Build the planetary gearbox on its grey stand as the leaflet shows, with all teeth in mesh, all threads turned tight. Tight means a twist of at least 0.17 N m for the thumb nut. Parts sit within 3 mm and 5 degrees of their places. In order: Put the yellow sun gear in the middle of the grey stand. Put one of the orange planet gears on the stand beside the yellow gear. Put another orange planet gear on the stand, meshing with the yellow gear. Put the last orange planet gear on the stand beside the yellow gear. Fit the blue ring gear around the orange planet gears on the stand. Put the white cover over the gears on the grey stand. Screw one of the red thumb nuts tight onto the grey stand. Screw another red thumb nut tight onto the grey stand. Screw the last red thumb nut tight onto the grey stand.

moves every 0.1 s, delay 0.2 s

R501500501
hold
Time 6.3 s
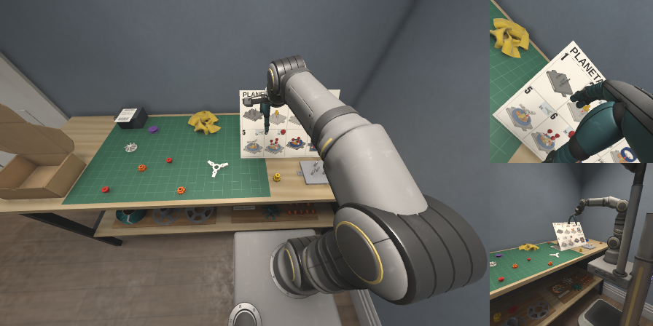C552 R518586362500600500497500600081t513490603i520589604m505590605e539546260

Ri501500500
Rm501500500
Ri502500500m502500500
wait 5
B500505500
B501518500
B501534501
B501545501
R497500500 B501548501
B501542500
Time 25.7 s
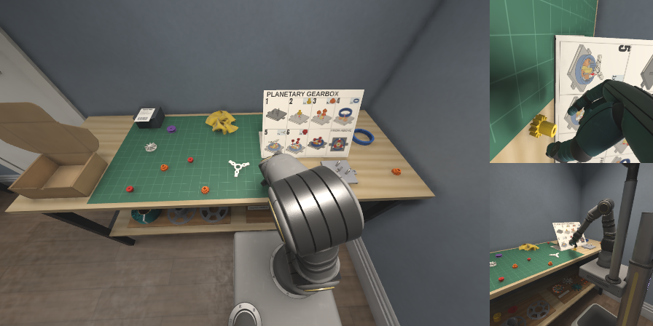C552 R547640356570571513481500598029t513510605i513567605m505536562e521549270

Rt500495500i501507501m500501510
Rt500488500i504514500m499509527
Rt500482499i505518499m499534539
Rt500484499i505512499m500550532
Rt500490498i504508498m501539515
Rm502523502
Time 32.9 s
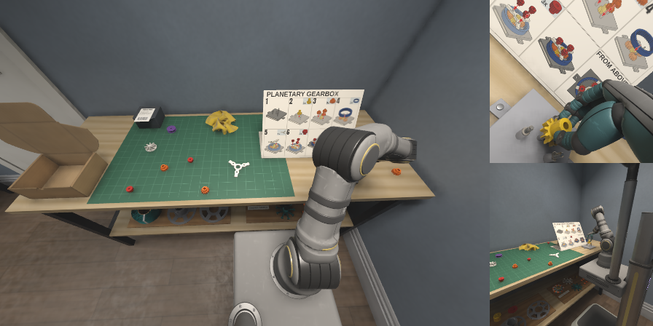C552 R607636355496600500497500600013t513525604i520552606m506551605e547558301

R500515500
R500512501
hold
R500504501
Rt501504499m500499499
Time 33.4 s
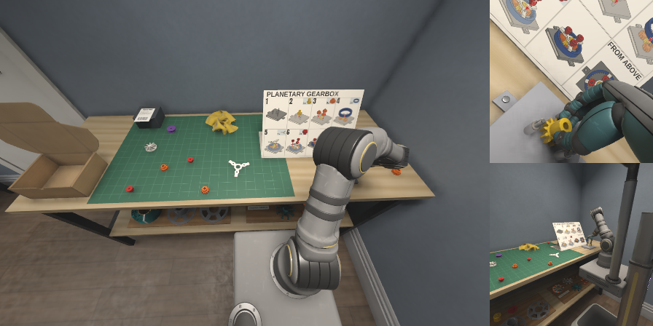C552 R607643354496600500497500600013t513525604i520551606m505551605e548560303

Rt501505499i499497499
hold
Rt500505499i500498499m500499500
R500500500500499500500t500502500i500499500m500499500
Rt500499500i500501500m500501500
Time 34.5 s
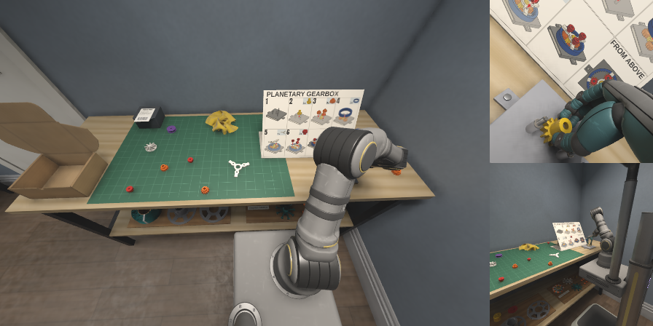C552 R607643354496600500496500600019t513521605i520554605m505552605e548560303

R500489500
R502479500500501500500t500499499i500503500m501504500
R513473501500507500500t500499500i500505500m501506501
R526473501499514500500i500503500m500503501
R539482501499519499500e505508509
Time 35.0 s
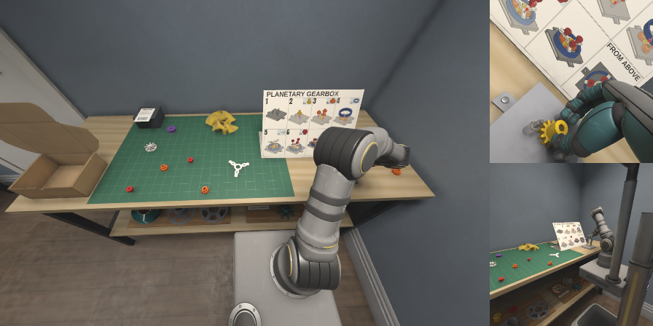C552 R607639354496600500497499600024t513521604i520557605m506558604e548558301

R547492500499521499500m500499500
R551500500499522499500m500499500
R552503501500522499500
R552504501500522499500
R552504501500522499500
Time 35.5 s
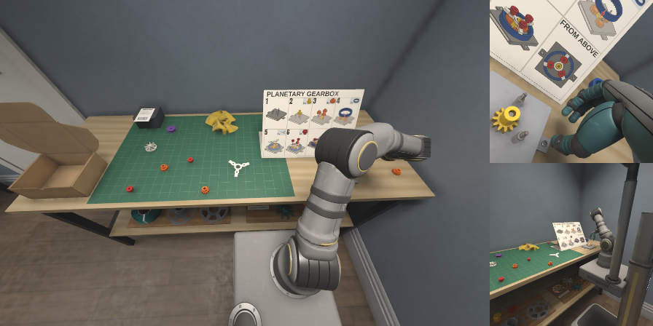C552 R626633354497600500526501597027t513520605i520559605m506559605e553564306

R552504501500522499500e523527515
R552504501500522498500
R552504501500522498500
R552504501500522498500
R551506500500522499500
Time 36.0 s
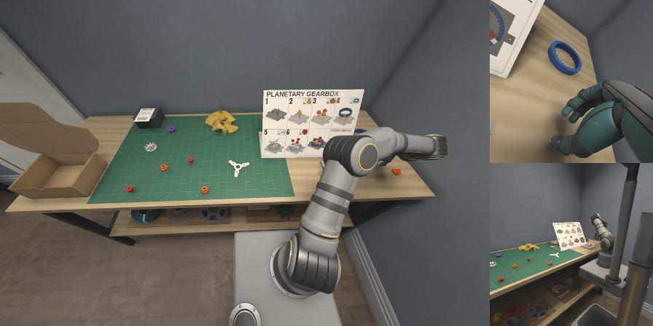C552 R649635355498600500556501583027t513520605i520559605m506559605e564576312

R549509500500521499500
R538513500500518499500
R526516501500514498500
R513512501500509499500
hold
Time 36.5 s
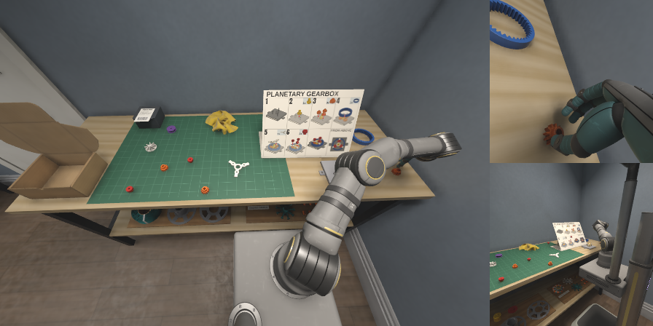C552 R669639354499600500579501561027t513520605i520559605m506559605e577590312

R502501500
hold
hold
R502507499
R503514498
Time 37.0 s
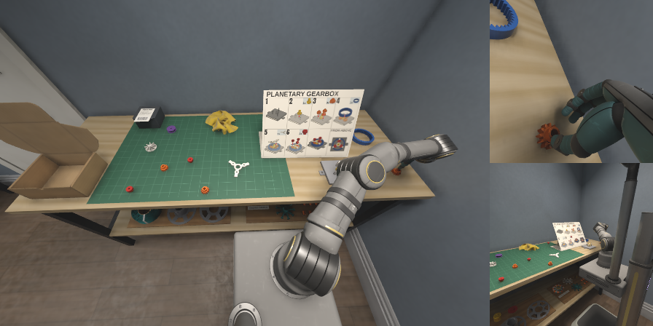C552 R671641355499600500582501557027t513520605i520559605m506559605e578591311

R503519498
R501518499t500503500i500497500m500497500
R500512500t500505500i500495500m500495500
R500506500i500495500m500495500
Rt499504500i500494500m500495500
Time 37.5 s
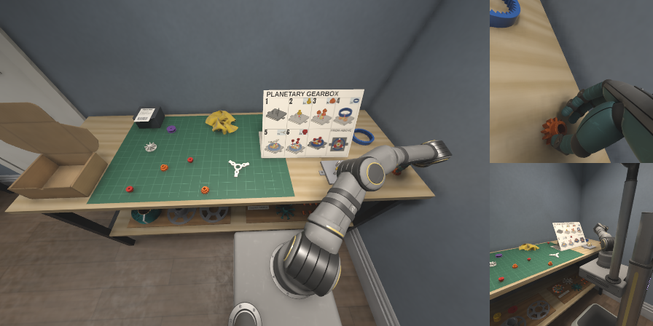C552 R672648354499600500582501557022t513522605i520557605m506557605e579594312

Rt499504500i500494500m500495500
Rt500504500i500494500m500495500
Rt500501500i499498500m500499500
Rt501506498i499498499m500498499
Rt501507498
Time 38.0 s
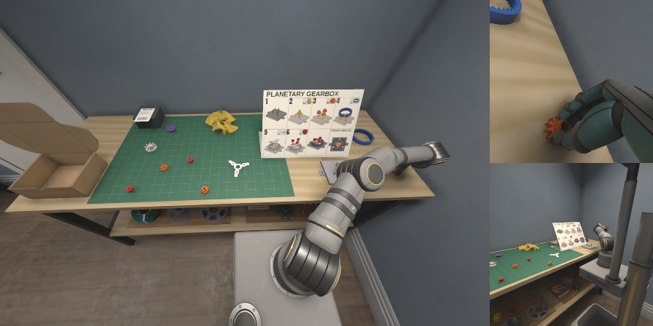C552 R672648354499600500582501557014t512524605i521551606m506552606e579594312

Rt501509498i500496499m500496499
Rt501507499
R499499500i499495499
hold
hold
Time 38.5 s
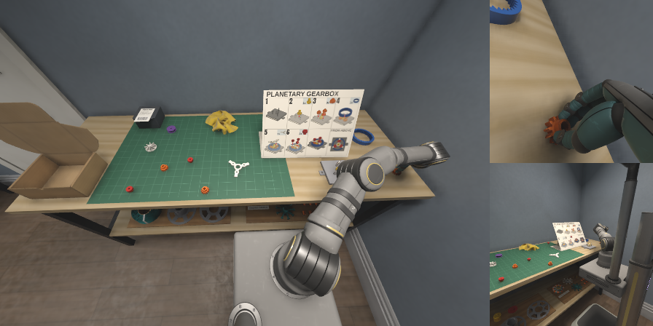C552 R672648354499600500582501557013t513525605i521551606m506551606e579594312

hold
R496490499500499500500e494496503
R489481499
R474474498500498499500
R458475498500497499500
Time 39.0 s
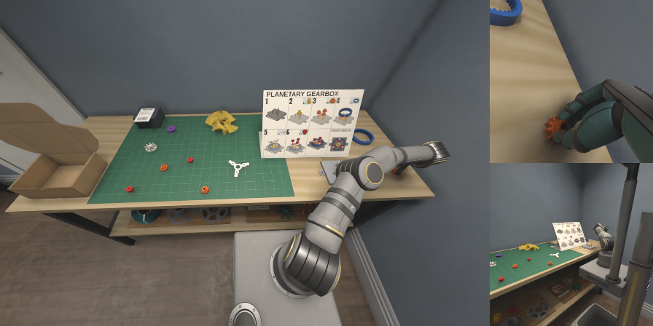C552 R671646354499600500582501557013t513525605i520550606m506551606e577593313

R445479497500496500500
R439483497500496501500
R437486496499496501500e444464497
R436487496499496501500e444468492
R436487496499496501500e445471487
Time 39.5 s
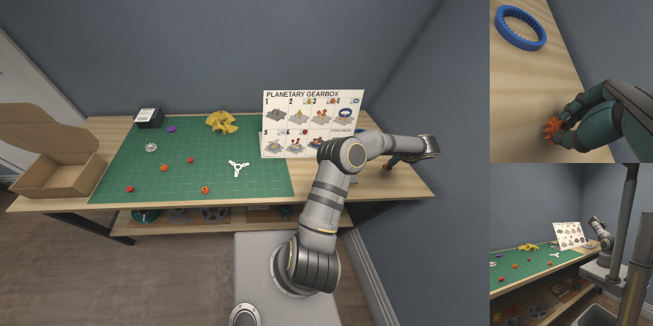C552 R649637353500600501579499562013t513525605i520550606m506551606e555575315

R436487496499496501500e447472481
R438489497499496500500e450476477
R442493497499496500500e454481476
R454500497
R468507498500498501500
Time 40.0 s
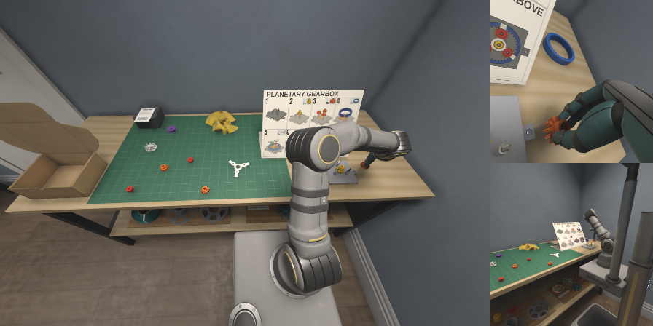C552 R621632351501600500575500566013t513525605i520550606m506551606e533563307

R483508499
hold
hold
hold
hold
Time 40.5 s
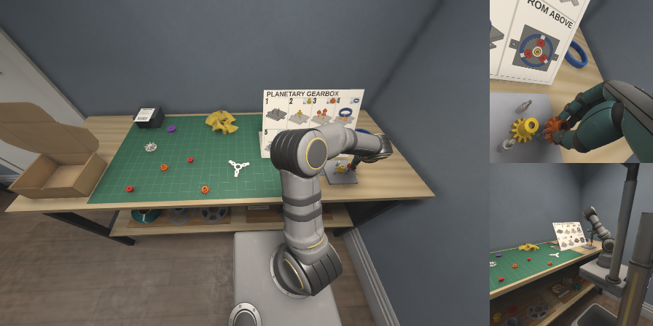C552 R613634351500600500574500568013t513525605i520550606m506551606e527561303

hold
R502502501499499502500
R503504501498498503500
R503507501498498503500
R502510500
R501513500
R501515500
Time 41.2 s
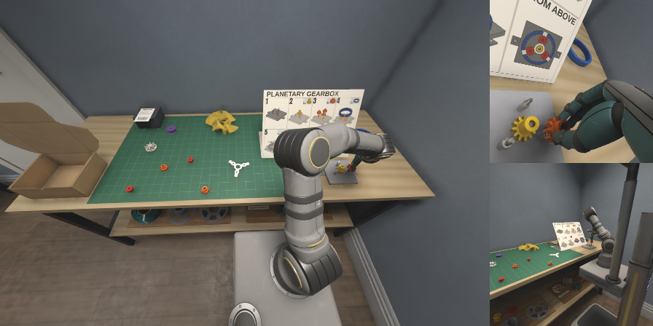C552 R614636351497600498572504569013t513525605i520550606m506551606e530562305

R500517500
R500517500
R500515500
R500512500
R500508500
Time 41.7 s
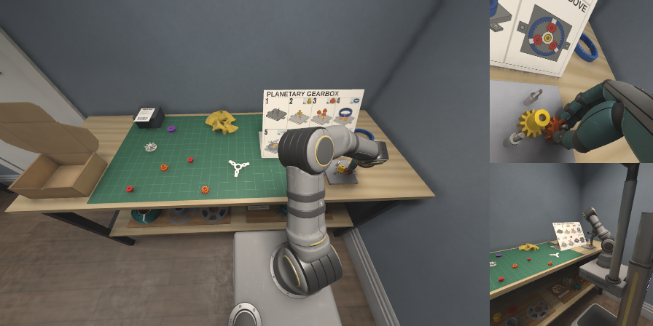C552 R614643351497600498572504569013t513525605i520550606m506551606e532563306

hold
Rt500508498i500497499m499497498
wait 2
Rt500504499i500499500m500499500
R501500501t500499500i499500500m501500500
R501500501500499500500i500501500m501501500
Rt500498500i500502500m500502500
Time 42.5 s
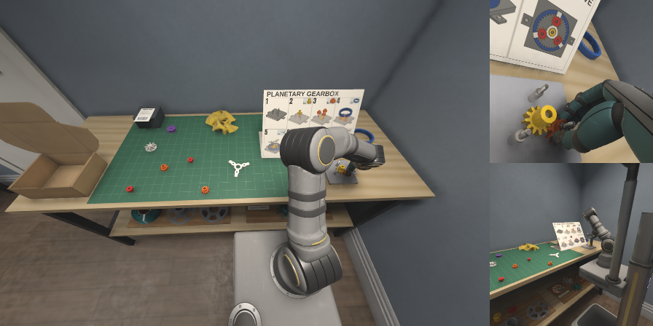C552 R614645351497600498572504569014t513524605i521551606m505551606e533563306

Rt500498500i500503500m500503500
Rt500498500i500504500m500503500
Rt500495500i500507500m500506500
R500500500t500498499
Ri500503500
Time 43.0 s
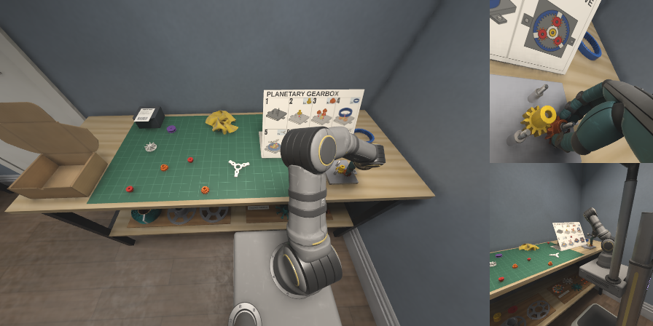C552 R614645351497600498572504570022t513521605i520555606m506555605e533563306

hold
R500491500t500501500e495501501
R500479500t500501500
R488469503500493500500t500499500i499501500
R472464505500482500500t500499500
R452472508501472500500
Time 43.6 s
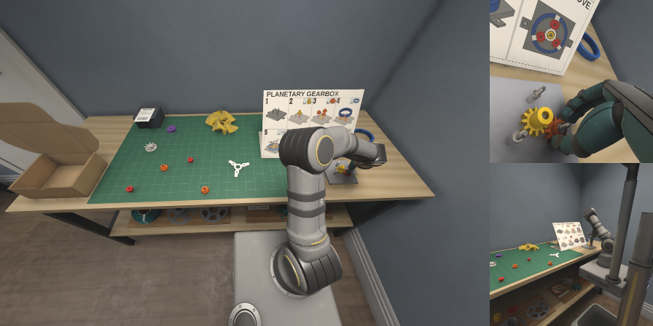C552 R613641351497600498571504570026t513520605i520558606m506559606e530562305

R436485510501465501500e492475455
R427496511501463501500e495479456
R423501511501462501500e499483460
R422502511501463501500e502486464
R421502510501464501500e503489470
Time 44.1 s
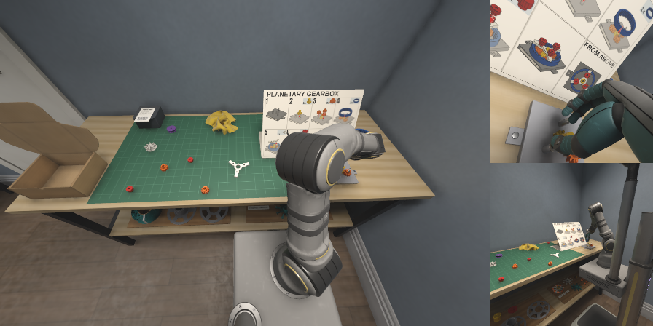C552 R589632355498600498534502594027t513519605i520559606m506559606e527551287

R421502510501466501500e502492477
R422502508501467501500e502495483
R422502508500469501500
R422502507500470501500
R421501506501472500500
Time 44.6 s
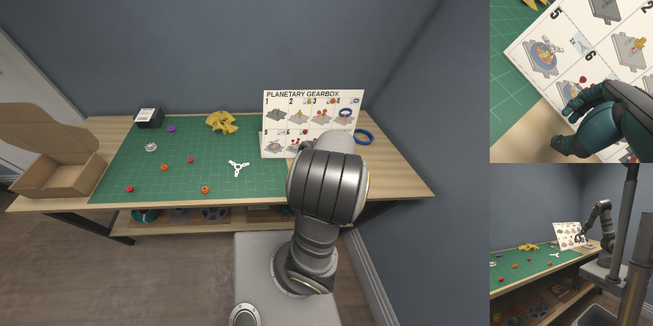C552 R555633359498600499481501598027t513519605i520559606m506559606e527548276

R422501505501474500500e490502499
R422501505501476501500e483505503
R422502505500479501500e477507505
R422502503500481501500e475508505
R422502502501483501500e472510504
